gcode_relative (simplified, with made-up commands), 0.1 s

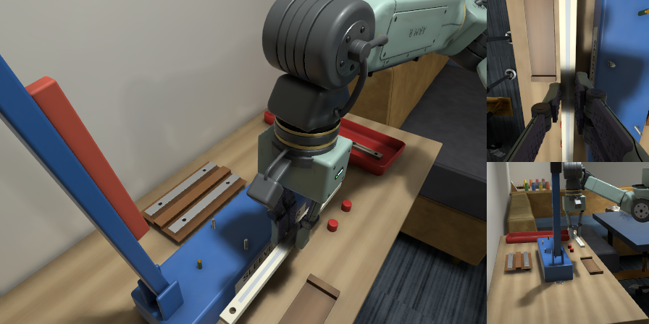R 554 193 126, -1 1 -100, 98 18 -1, 15. Base. Camera 394 417 461, 58 -51 -63, -67 -74 -2

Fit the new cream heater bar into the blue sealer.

G91 G1 X20.5 Y-5.9 Z-0.3 A0.0 B0.0 C0.0 S8.4
